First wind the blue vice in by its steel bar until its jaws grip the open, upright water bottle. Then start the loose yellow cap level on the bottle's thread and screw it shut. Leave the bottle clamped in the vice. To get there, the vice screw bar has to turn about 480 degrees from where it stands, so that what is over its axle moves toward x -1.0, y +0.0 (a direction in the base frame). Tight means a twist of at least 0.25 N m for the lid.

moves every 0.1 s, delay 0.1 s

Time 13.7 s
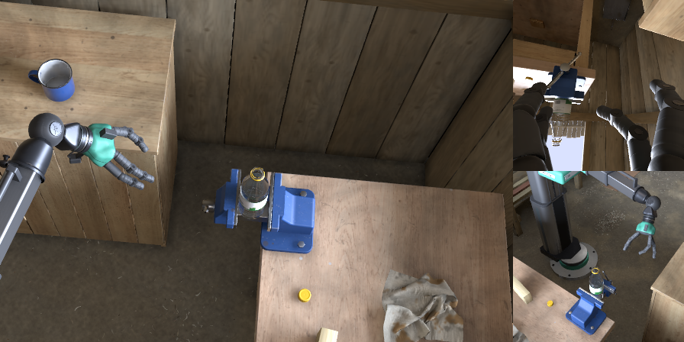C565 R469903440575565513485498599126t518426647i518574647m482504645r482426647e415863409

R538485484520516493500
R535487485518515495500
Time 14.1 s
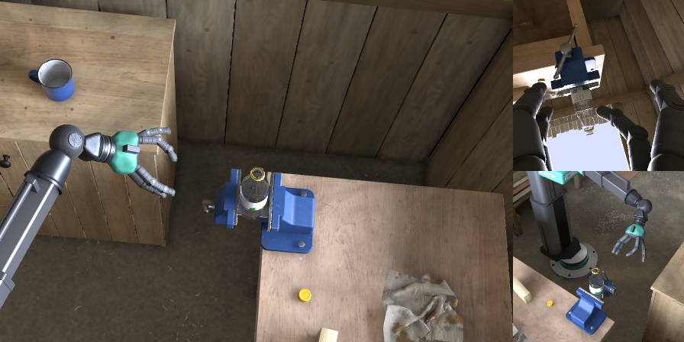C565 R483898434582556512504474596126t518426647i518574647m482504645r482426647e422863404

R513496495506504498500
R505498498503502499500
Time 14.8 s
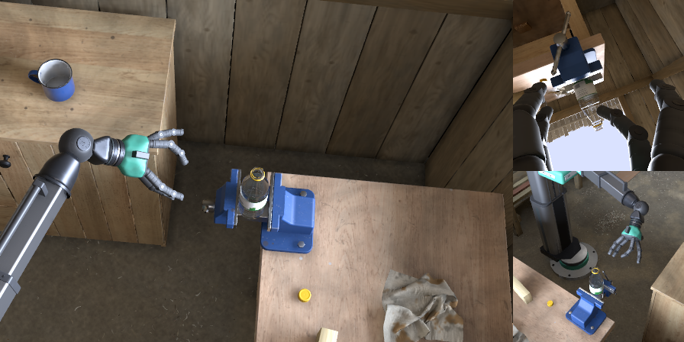C565 R488896432584553511509466594126t518426647i518574647m482504645r482426647e426863403

R500511500e500511500
R500516500e500516500
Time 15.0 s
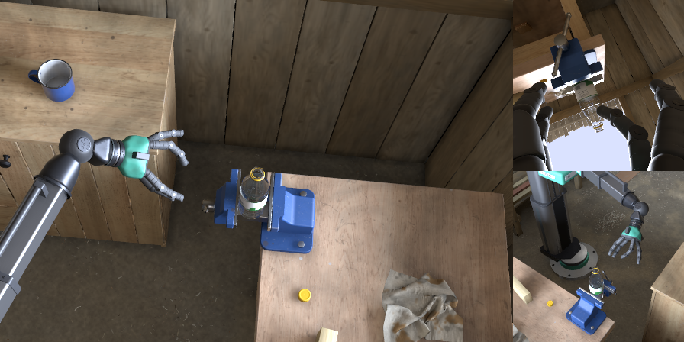C565 R488898432584553511509466594126t518426647i518574647m482504645r482426647e426866403

R500522500e500519500
R500526500e501522500
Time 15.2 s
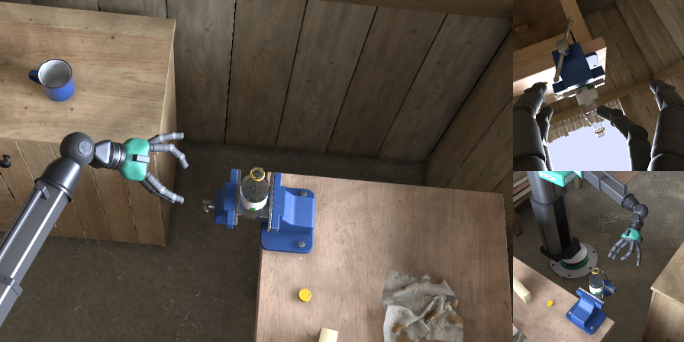C565 R488903432584553511509466594126t518426647i518574647m482504645r482426647e427870403

R500528500e502522500
R500527500e501522500
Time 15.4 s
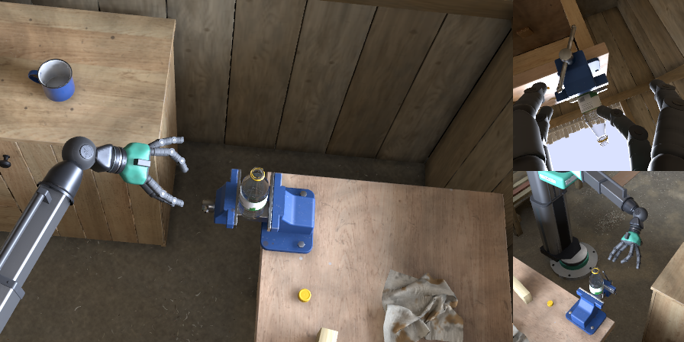C565 R488907432583554511510466594126t518426647i518574647m482504645r482426647e427873403

R500525500e500521500
R500525500e500521500
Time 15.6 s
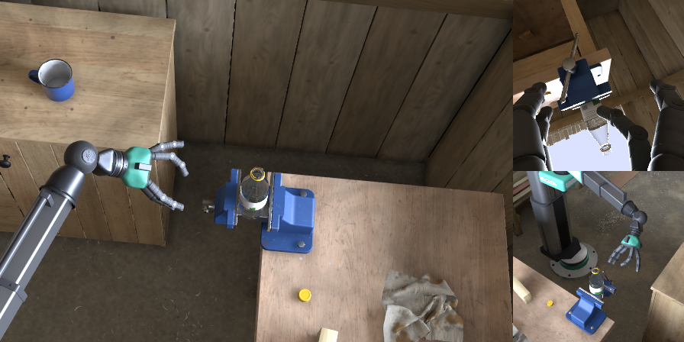C565 R488913432583555511510466594126t518426647i518574647m482504645r482426647e427878403

R500525500e500521500
R500524500e500521500
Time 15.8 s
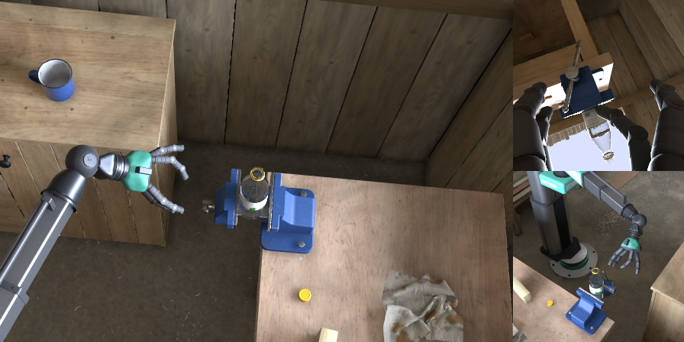C565 R488919432583555511510466594126t518426647i518574647m482504645r482426647e427885403

R500525500e500521500
R499525500e500521500
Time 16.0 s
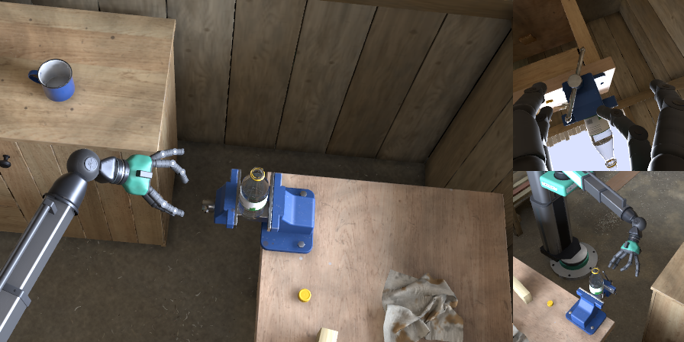C565 R488923432583555511510466594126t518426647i518574647m482504645r482426647e427888403

R500525500500500498500e500521500
R500525500e501521500
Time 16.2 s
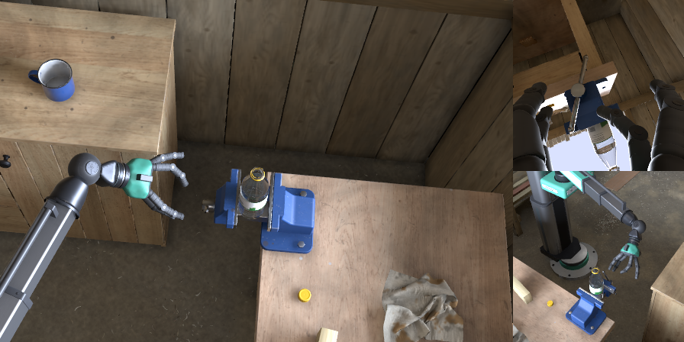C565 R488928432583555511510466594126t518426647i518574647m482504645r482426647e427893403

R500525500e500521500
R500524500e500521500
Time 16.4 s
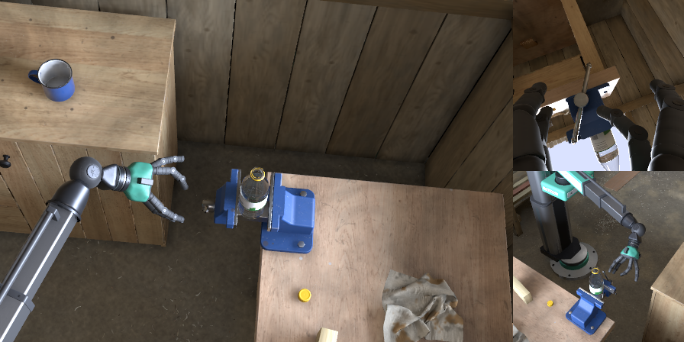C565 R488934432583555511510467594126t518426647i518574647m482504645r482426647e427900403

R500524500e500521500
R500524500e500521500
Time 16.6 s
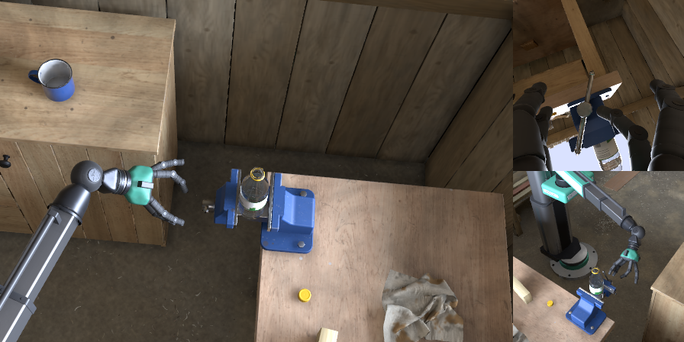C565 R488939432583555511510467594126t518426647i518574647m482504645r482426647e427905403

R500521500e499521500
R500515500e498518500
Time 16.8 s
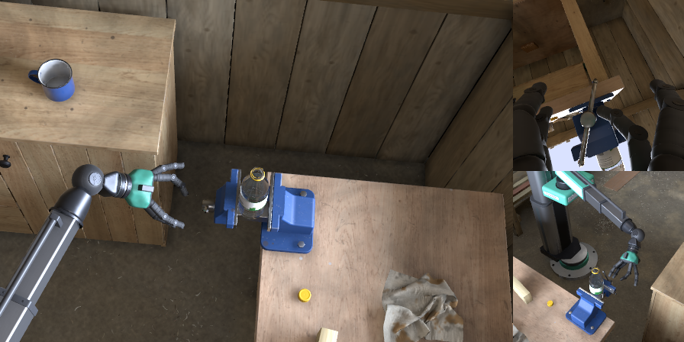C565 R488944432583554511510466594126t518426647i518574647m482504645r482426647e427910403

R500509500e499510500
hold
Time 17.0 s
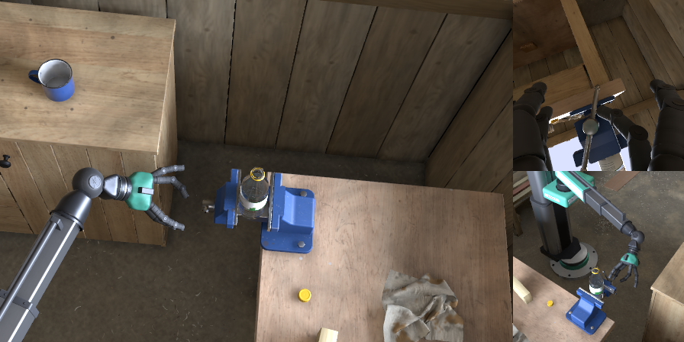C565 R488946432584553511509466594126t518426647i518574647m482504645r482426647e426913403

hold
R499501499504503502500
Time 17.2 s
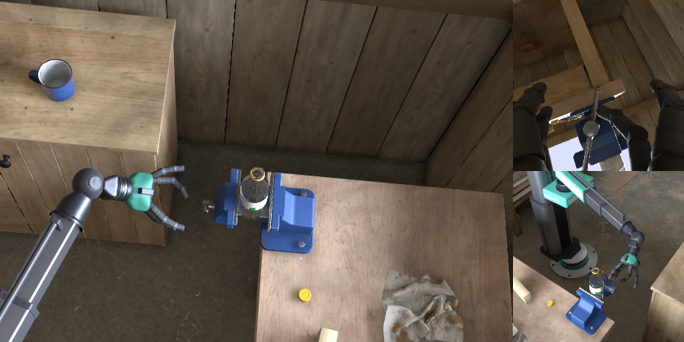C565 R488946432584553511509466594126t518426647i518574647m482504645r482426647e426913403

R498503498508506503500
R498505496511508504500
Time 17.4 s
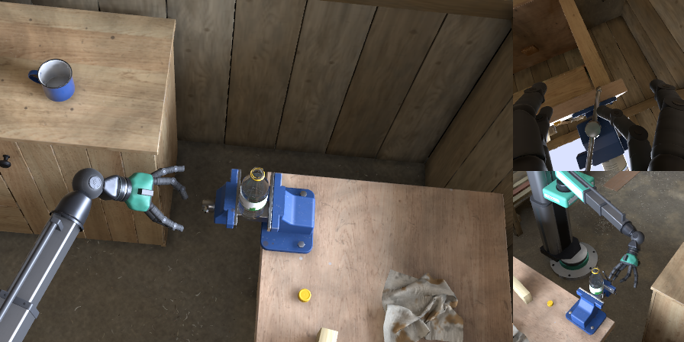C565 R487946432583555510514461591126t518426647i518574647m482504645r482426647e426913403

R498506495513510505500
R498506495514511505500
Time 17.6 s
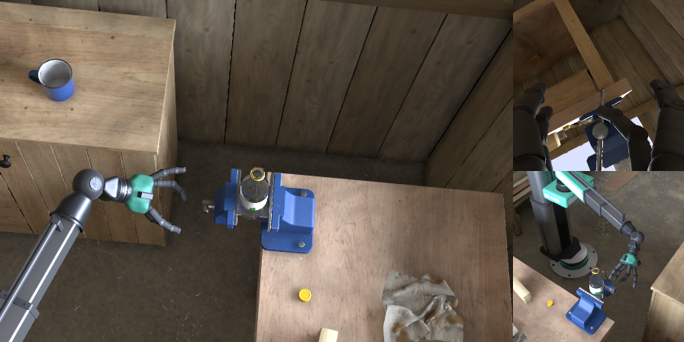C565 R487948431582557510523453585126t518426647i518574647m482504645r482426647e427913402

R497506496514511505500
R497507495514511506500
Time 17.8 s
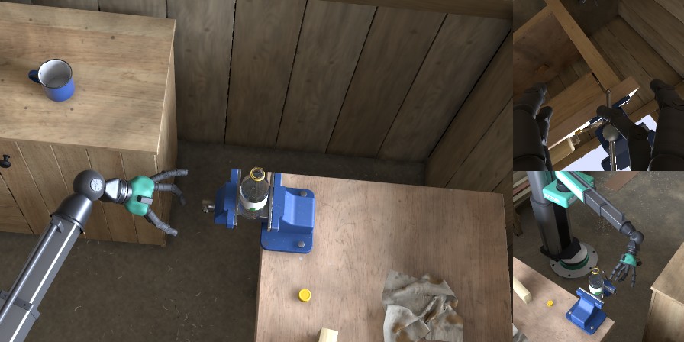C565 R487949430581558509529447579126t518426647i518574647m482504645r482426647e427913402

R497507495513512506500
R497506496513512505500
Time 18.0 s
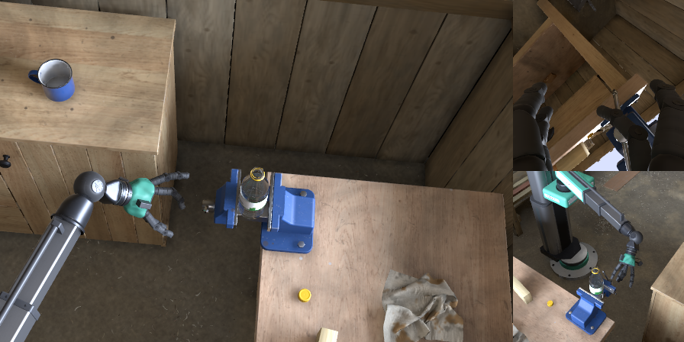C565 R486951429578562508541439568126t518426647i518574647m482504645r482426647e427913401

R497506496513512505500
R497506495513512505500
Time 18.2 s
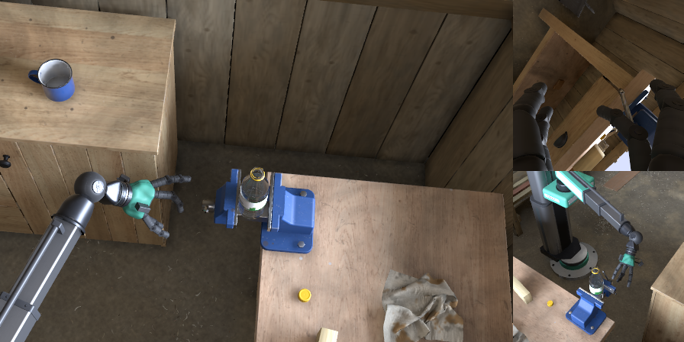C565 R485952428577564507549434557126t518426647i518574647m482504645r482426647e428913400

R497506496513512505500
R498506496513512505500
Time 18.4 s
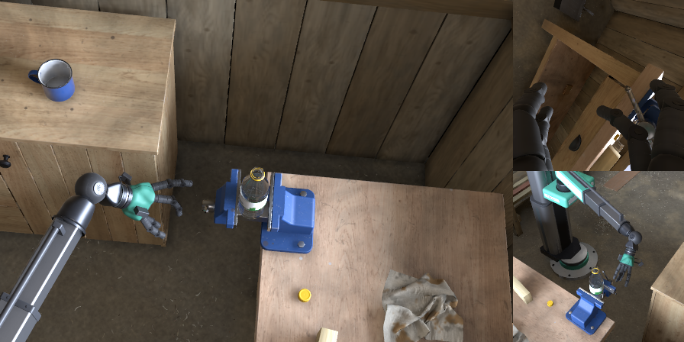C565 R484953427575565507555432549126t518426647i518574647m482504645r482426647e428913400

R498506496513513505500
R497505496512513505500
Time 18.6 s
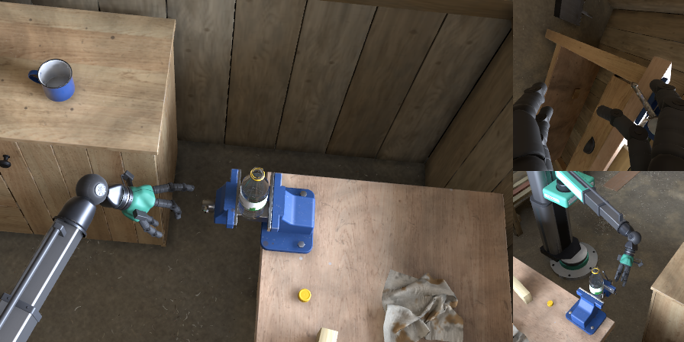C565 R484955426573568506563430532126t518426647i518574647m482504645r482426647e429913399

R497506496512513505500
R498505495512513505500
